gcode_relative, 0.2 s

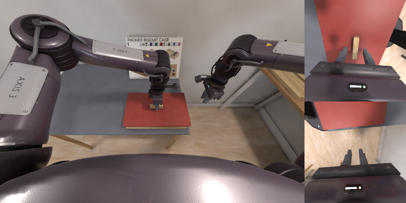R 450 -289 162, 0 0 -100, 100 0 0, 22. L 447 -28 120, 0 0 -100, -100 -1 0, 50. Base. Head 0 56. Camera 127 -2 623, 55 0 -83, 0 -100 0

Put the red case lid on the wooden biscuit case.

T2 G91 G1 X-4.1 Y6.3 Z30.1
